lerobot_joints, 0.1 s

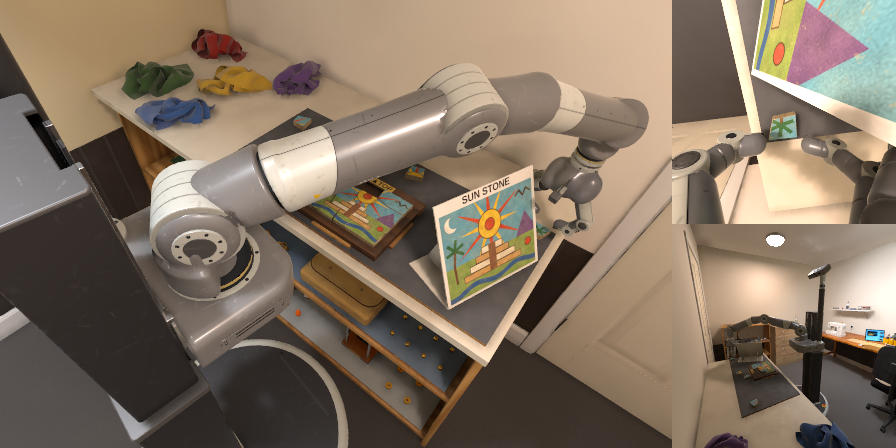R joints 27 68 14 45 -34 82 -130, 760 -259 870, 0 5 -100, 1 100 5, 39, tips 0 -32 157, 30 125 157, 0 30 160, -30 124 157. Torso joints 764. Base. Camera -64 -411 1570, 46 49 -74, 75 -66 3
{"j1.pos": 26.8, "j2.pos": 68.4, "j3.pos": 14.2, "j4.pos": 44.7, "j5.pos": -34.5, "j6.pos": 81.6, "j7.pos": -130.1, "grip.pos": 26, "thumb_x.pos": 0.0, "thumb_y.pos": -32.4, "thumb_z.pos": 157.4, "index_x.pos": 30.3, "index_y.pos": 124.6, "index_z.pos": 156.8, "middle_x.pos": 0.0, "middle_y.pos": 30.1, "middle_z.pos": 159.9, "ring_x.pos": -30.3, "ring_y.pos": 124.4, "ring_z.pos": 156.8, "t1.pos": 763.8, "forward.pos": 0.0, "left.pos": 0.0, "turn_left.pos": 0.0}

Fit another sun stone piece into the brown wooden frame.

{"j1.pos": 26.6, "j2.pos": 70.6, "j3.pos": 14.2, "j4.pos": 44.5, "j5.pos": -34.0, "j6.pos": 79.2, "j7.pos": -129.0, "grip.pos": 26, "thumb_x.pos": 0.0, "thumb_y.pos": -32.5, "thumb_z.pos": 157.5, "index_x.pos": 30.3, "index_y.pos": 124.7, "index_z.pos": 156.8, "middle_x.pos": 0.0, "middle_y.pos": 29.3, "middle_z.pos": 160.1, "ring_x.pos": -30.3, "ring_y.pos": 124.2, "ring_z.pos": 157.2, "t1.pos": 763.7, "forward.pos": -0.1, "left.pos": 0.0, "turn_left.pos": 0.0}
